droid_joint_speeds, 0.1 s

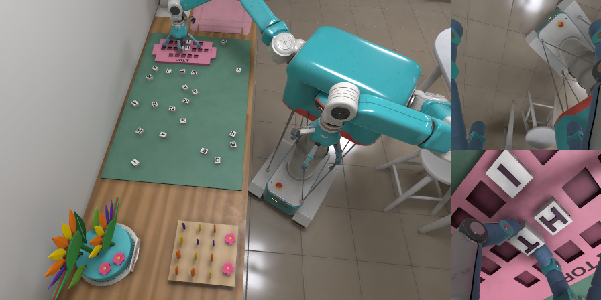R joints 75 132 -115 76 -54 65 94, 97 -786 36, 1 0 -100, 85 53 1, 22, tips 0 -16 123, 90 0 113, 0 19 123, -89 0 115. L joints 124 37 -78 83 -58 97 -16, 417 34 271, 0 0 -100, 0 -100 0, 126, tips 0 73 123, 73 0 123, 0 -73 123, -73 0 123. Torso joints 337. Base. Camera 929 49 983, -42 -28 -86, -58 82 2

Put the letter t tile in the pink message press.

[0.00, 0.00, 0.00, 0.00, 0.00, 0.00, 0.00, 0.94, 0.000, -0.021, 0.006, 0.000, 0.000, 0.000, 0.000, 0.027, 0.011, 0.014, 0.000, 0.017, 0.00, 0.00, 0.00, 0.00, 0.00, 0.00, 0.00, 0.00, 0.000, 0.000, 0.000, 0.000, 0.000, 0.000, 0.000, 0.000, 0.000, 0.000, 0.000, 0.000, 0.000, 0.000, 0.000, 0.00]
